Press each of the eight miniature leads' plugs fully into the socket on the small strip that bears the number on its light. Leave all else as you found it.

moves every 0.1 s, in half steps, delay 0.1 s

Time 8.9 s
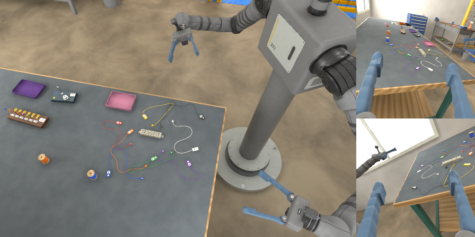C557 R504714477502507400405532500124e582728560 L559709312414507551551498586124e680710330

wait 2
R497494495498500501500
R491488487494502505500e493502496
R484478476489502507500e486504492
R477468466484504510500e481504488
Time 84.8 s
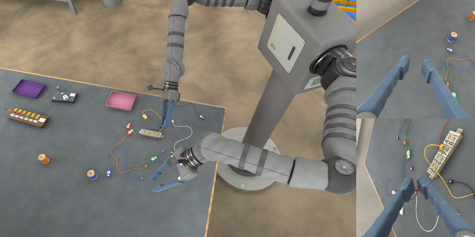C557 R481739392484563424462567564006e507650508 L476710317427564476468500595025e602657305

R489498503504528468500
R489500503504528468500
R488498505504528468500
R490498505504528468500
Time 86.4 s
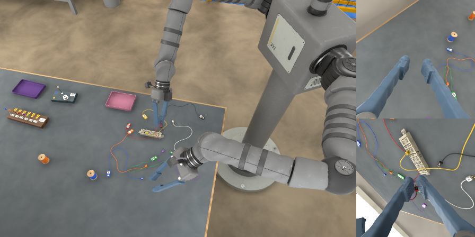C557 R474739395487579440557556560006e512631488 L476710317427564476468499595025e602657305

R491502501502534471500e504498487
R491504501504536474500e504498487
R491504503506536475500e502500486
R493504502504536474500e502500486
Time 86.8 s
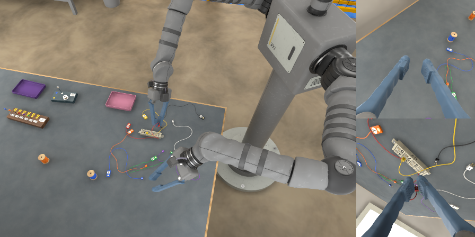C557 R473740395488582445578543546006e512631486 L476711317427564476468499595025e602657305

R491502501504536474500e502500486
R493504502503536476500e502502486
R491504501505536476500e503504484
R493504502505536476500e503504484
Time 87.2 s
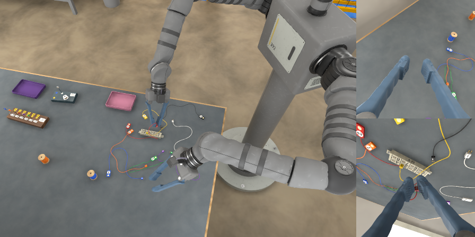C557 R471740395489585449592528528006e513632483 L476710317427564476468499595025e602657305

R491504501505536476500e503506482
R491506501504536478500e503506482
R492506500504538478500e503508482
R492508498506538479500e503510482
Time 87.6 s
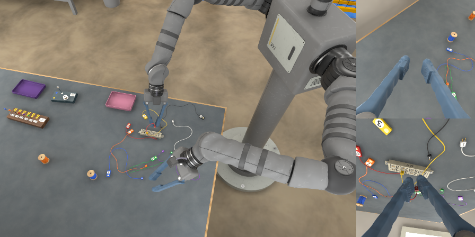C557 R470741396490588454599514506006e513633480 L476711317427564476468500595025e602657305

R492508498506538481500e501512482
R492510498506538481500e500518485
R492514498505532485500e498522487
R491520495503522490500e497526491
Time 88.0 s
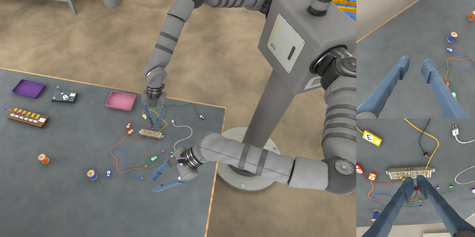C557 R468743395491591460598502483006e513636478 L476710317427564476468500595025e602657305

R494518494502510494500e498522493
hold
hold
hold
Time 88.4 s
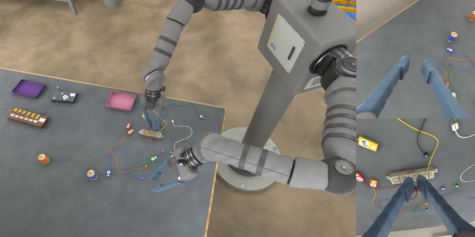C557 R468745394492592461598499478006e513639476 L476710317427564476468499595025e602657305

R501512504498512501500
R502524507497524503500e504494495
R502528507
R501522502499510502500
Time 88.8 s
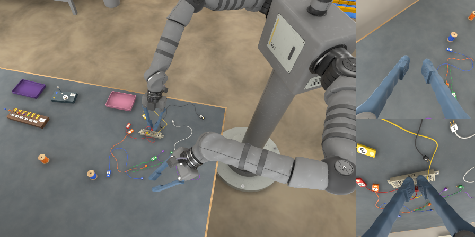C557 R468749395487591461595500469006e513638476 L476710317427564476468499595025e602657305

R499516502500504500500
R500512500
R500508500
R501508498
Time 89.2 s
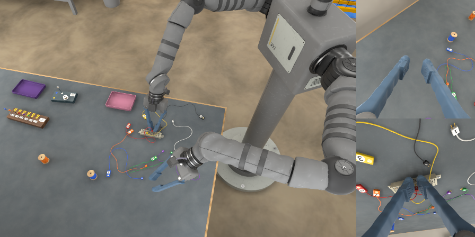C557 R468751395486591461594500467006e513639475 L476710317427564476468499595025e602657305

R500510500
R502512501
hold
R502512499
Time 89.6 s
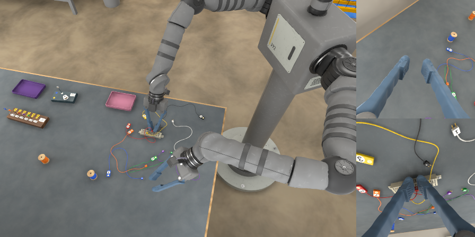C557 R468751395486591460594501467006e513640475 L476710317427564476468499595025e602657305

hold
hold
R502510501
R500508500
hold
hold
R502508499
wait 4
R502510499
hold
R502512499
hold
hold
R502504499
R502498499
R500494500
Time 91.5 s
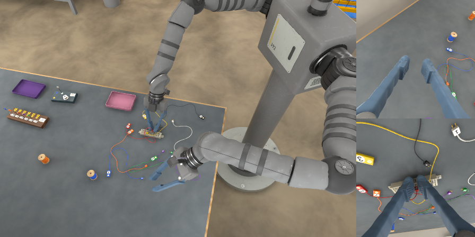C557 R468751395486591460594500467006e513639475 L476710317427564476468499595025e602657305

hold
R500500500
R500504500
R500506500
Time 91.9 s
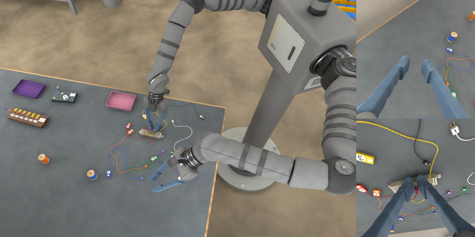C557 R468751395486591461594500467006e513639475 L476711317427564476468499595025e602657305

R500508500
R500510500
R500512500
hold
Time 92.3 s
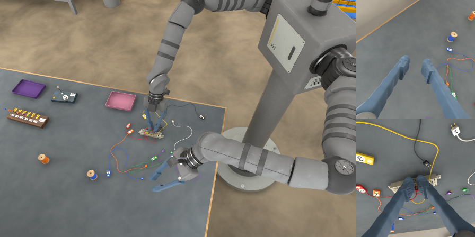C557 R468751395486591460594500467006e513640475 L476710317427564476468499595025e602657305

hold
R500508500
R500506500
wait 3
R502506499
hold
hold
R502508501
hold
hold
R500510500
hold
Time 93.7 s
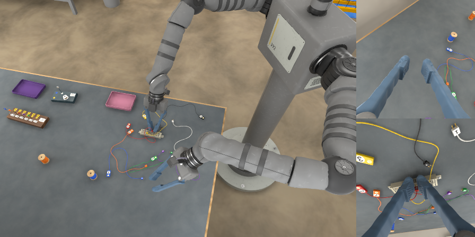C557 R468751395486591460594500467006e513640475 L476710317427564476468499595025e602657305

hold
R500502500
R500496500502498499500
R500494500507490498500
R500494500511482497500e495522503
R498500499509484497500e494526505
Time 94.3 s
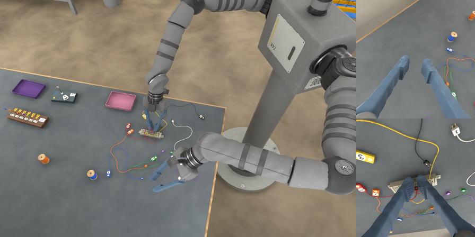C557 R468750395489592463596500473006e513641475 L476710317427564476468499595025e602657305

R498502501e494522506
R499506502e496514505
R500508500e496512505
R500510500e496512505
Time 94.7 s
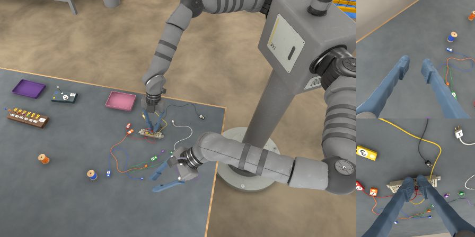C557 R467751395491593464597500476006e512644477 L476710317427564476468499595025e602657305

Re496512505
R500508500
hold
hold
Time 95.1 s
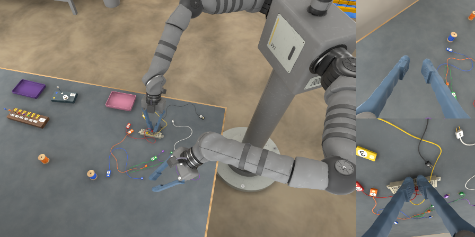C557 R468751395491593464597500476006e511645478 L476710317427564476468499595025e602657305

hold
R500506500
hold
hold
R500508500
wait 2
R502506501
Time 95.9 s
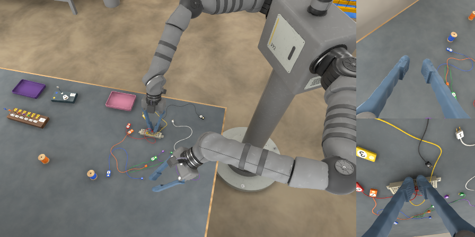C557 R468752395491593464597500476006e511645478 L476710317427564476468499595025e602657305

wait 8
R502508501507500498500
R503508503511500497500e505510483
R503508503511500497500e505510485
hold
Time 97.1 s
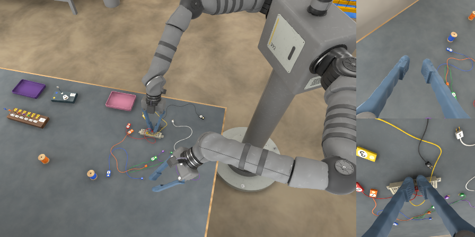C557 R468752396492594468597500476006e512646476 L476710317427564476468499595025e602657305

L500500500
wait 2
R504510501
R504512501e497512503
Re496516505
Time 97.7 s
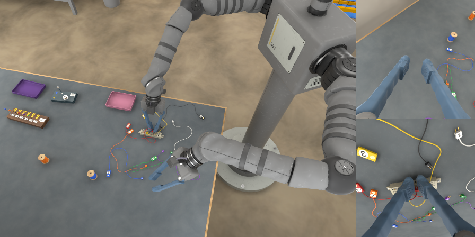C557 R468752396492595469597500476006e512646476 L476710317427564476468499595025e602657305

R504512501
hold
hold
hold
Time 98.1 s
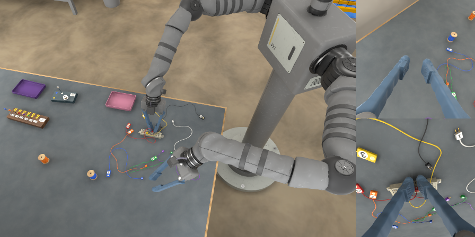C557 R468752396492595469597500476006e512648477 L476711317427564476468499595025e602657305

R500500500500500500500
hold
hold
hold
R500500500500500500507
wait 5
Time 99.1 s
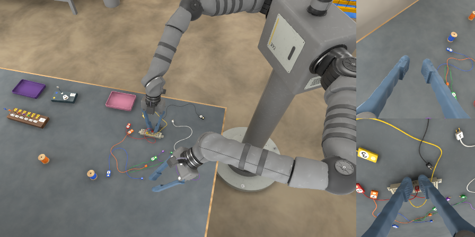C557 R467752396492595469597500476013e511647477 L476710317427564476468499595025e602657305

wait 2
R499498496
R499492491
R495488482e502510492
R494486477e503516489
R494492477
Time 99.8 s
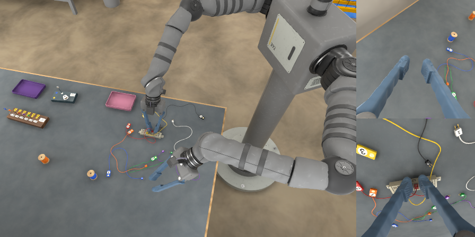C557 R467751394492595469597500476013e512649475 L476710317427564476468499595025e602657305

R493496481
hold
R497502495
R499500498500500500500
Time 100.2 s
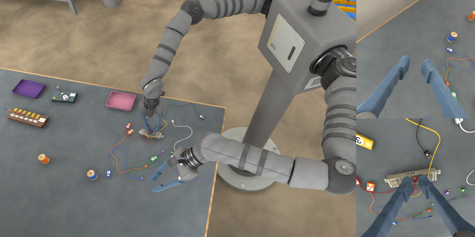C557 R466750391492595469597500476013e512650474 L476710317427564476468499595025e602657305

hold
hold
R498500499500500500494
hold
hold
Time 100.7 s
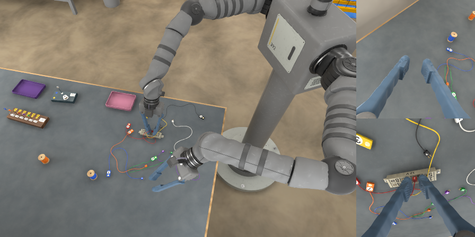C557 R466750391493595469597500476013e512650473 L476710317427564476468499595025e602657305

hold
hold
hold
R500494500
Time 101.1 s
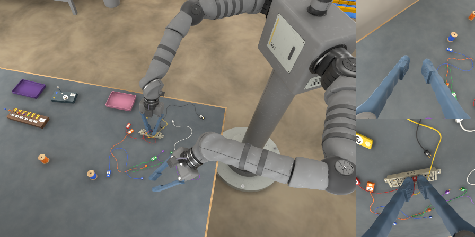C557 R466750391492595469597500476007e512651473 L476710317427564476468499595025e602657305

R501486498
R498480493
R496482486
R497492482
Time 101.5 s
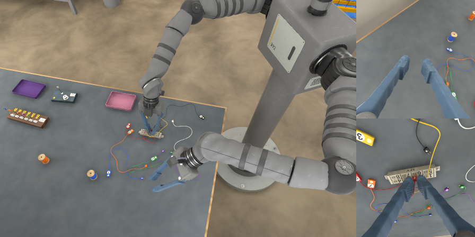C557 R466747390492595469597500476007e513649473 L476710317427564476468499595025e602657305

R496498484
R497502491
R499508498
R500510500
